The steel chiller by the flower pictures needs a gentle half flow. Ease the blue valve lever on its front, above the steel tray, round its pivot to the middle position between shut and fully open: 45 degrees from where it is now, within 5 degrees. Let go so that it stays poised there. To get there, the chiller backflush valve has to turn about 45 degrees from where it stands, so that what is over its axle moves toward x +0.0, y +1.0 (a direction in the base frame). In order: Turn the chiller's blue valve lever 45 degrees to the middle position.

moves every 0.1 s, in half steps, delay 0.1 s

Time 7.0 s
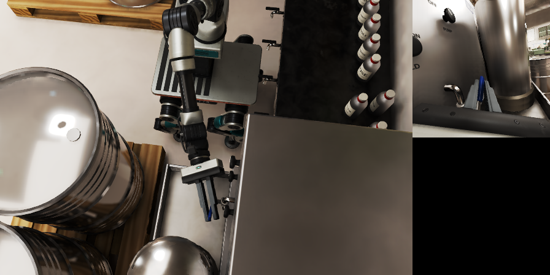C571 R493789281520501402408535482016e470752430

hold
R498500504
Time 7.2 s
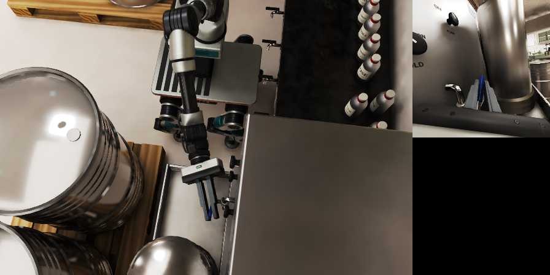C571 R493789281520497402408533481016e470752430

hold
hold
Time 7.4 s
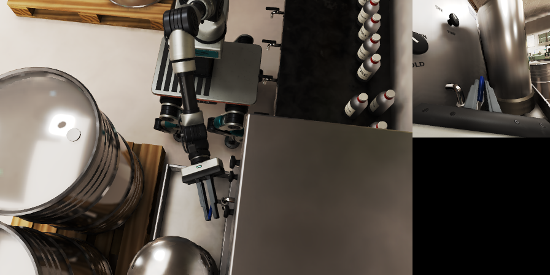C571 R493789281520497402408533480016e470752430

R500500500500500500500
hold
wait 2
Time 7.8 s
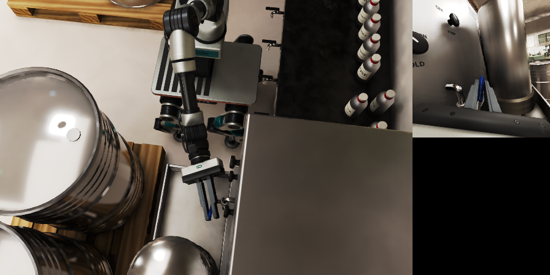C571 R493789281519497402408533481016e471753430

R500500500500500500514
hold
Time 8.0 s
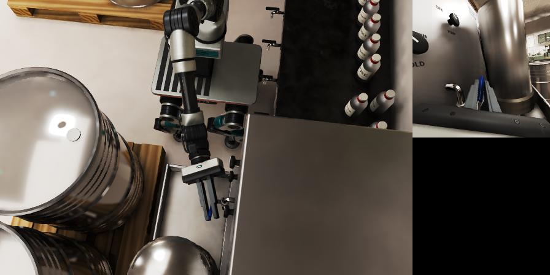C571 R493789281519497402407533481016e471752430

hold
hold
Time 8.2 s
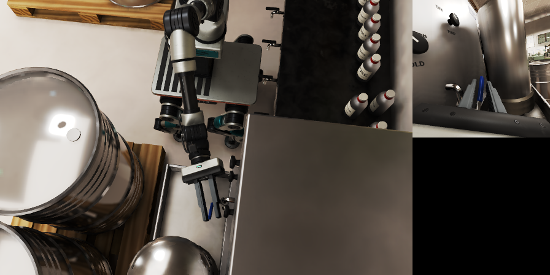C571 R493789281519497402407533481030e471752430

R497498507503498499500
R491498526512498499500
R483494549520498500500
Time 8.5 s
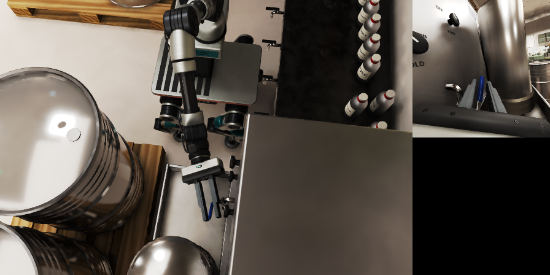C571 R493789281519497402408533481030e471752430

R478492569532500501500
R474490578540502502512
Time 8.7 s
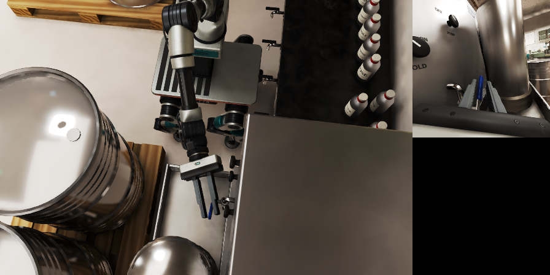C571 R492788285520502402408534482030e470749433

R472486579544502504500
R472486579546502505529
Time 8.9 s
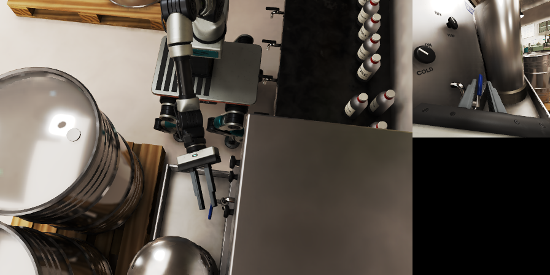C571 R490787291520512403408536486031e469743441

R469484576546504505500
R466476572545504507504e406502559
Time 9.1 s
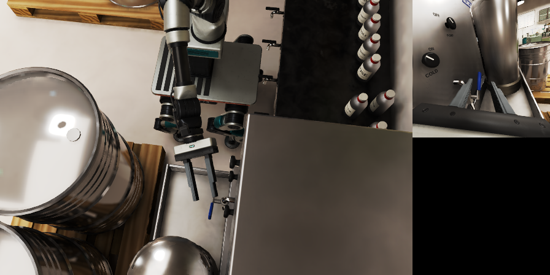C571 R488786298519525405407536491060e466739448

R468470569541504505500e419510545
R474472560536500503500e441510531
